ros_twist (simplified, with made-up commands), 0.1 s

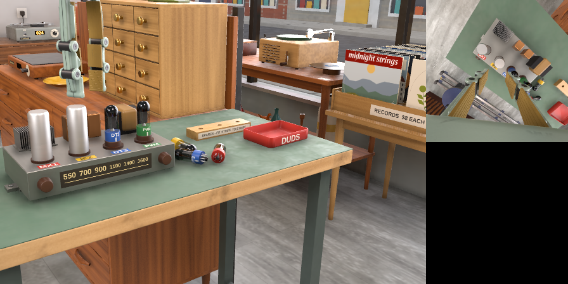R 956 -58 215, -2 0 -100, 52 -85 -1, 56. Camera 88 278 393, 76 -56 -31, -59 -81 2

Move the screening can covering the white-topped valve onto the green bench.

twist: {linear: {x: 0.092, y: 0.038, z: -0.086}, angular: {x: -0.01, y: 0.04, z: 0.43}}
gripper: {position: 0.056}
